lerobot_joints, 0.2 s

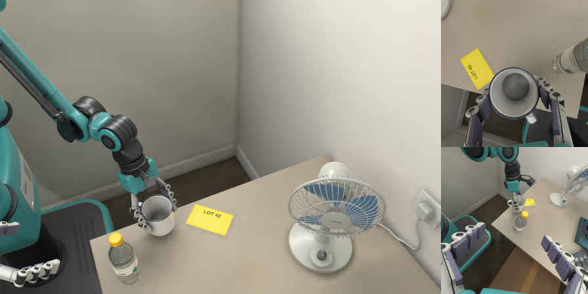R joints 91 -1 131 43 112 67, 189 -427 927, 64 36 -68, 50 -86 2, 116. L joints -48 42 142 6 69 164, 433 -311 729, 16 -33 -93, -89 -45 0, 74. Torso joints 16. Camera 377 -906 1590, 25 64 -73, 93 -37 -1
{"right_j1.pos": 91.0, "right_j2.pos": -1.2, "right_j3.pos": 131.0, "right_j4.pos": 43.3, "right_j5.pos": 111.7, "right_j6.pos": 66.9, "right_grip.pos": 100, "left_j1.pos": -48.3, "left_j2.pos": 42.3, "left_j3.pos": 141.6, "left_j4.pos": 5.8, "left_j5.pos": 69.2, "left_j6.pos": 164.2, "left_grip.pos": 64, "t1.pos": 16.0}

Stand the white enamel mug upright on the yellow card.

{"right_j1.pos": 91.0, "right_j2.pos": -1.2, "right_j3.pos": 131.0, "right_j4.pos": 43.3, "right_j5.pos": 111.7, "right_j6.pos": 66.9, "right_grip.pos": 100, "left_j1.pos": -47.4, "left_j2.pos": 43.2, "left_j3.pos": 140.1, "left_j4.pos": 5.5, "left_j5.pos": 68.8, "left_j6.pos": 164.3, "left_grip.pos": 56, "t1.pos": 16.0}
